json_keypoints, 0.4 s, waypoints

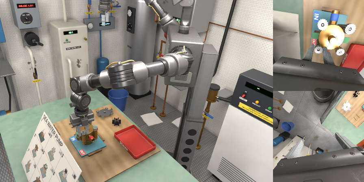R 573 -241 543, 0 0 -100, 0 100 0, 110. L 541 461 133, 0 1 -100, -80 -60 0, 30. Base. Camera 235 1295 909, 4 -86 -51, -99 -9 7
{"right": {"points": [572.7, -241.2, 663.2, 572.7, -306.3, 543.2, 572.6, -176.3, 543.2]}, "left": {"points": [540.6, 460.0, 253.1, 520.7, 445.8, 133.0, 560.7, 475.9, 133.3]}, "base": [0.0, 0.0, 0.000]}

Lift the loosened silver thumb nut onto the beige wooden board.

{"right": {"points": [572.4, -242.4, 662.8, 572.4, -307.3, 542.7, 572.4, -177.3, 542.8]}, "left": {"points": [540.6, 460.6, 253.1, 531.0, 458.0, 133.1, 550.4, 463.7, 133.2]}, "base": [0.4, 0.0, 0.000]}
